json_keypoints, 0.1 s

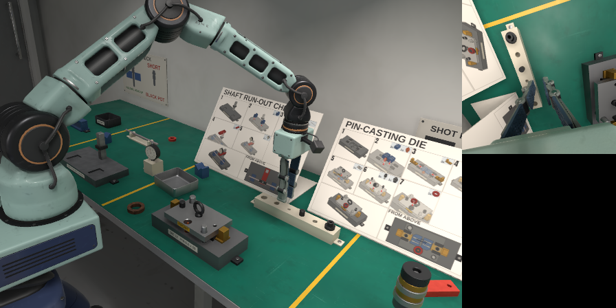R 582 -172 108, -1 0 -100, -99 -12 1, 22. Base. Camera -105 -682 601, 62 66 -42, 75 -67 5
{"arm": {"points": [583.1, -172.5, 228.2, 602.5, -169.7, 108.0, 561.0, -174.6, 108.4]}, "base": [0.0, 0.0, 0.000]}

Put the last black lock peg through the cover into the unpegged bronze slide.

{"arm": {"points": [617.0, -196.8, 211.2, 638.0, -194.4, 91.2, 596.6, -199.3, 91.2]}, "base": [0.0, 0.1, 0.000]}
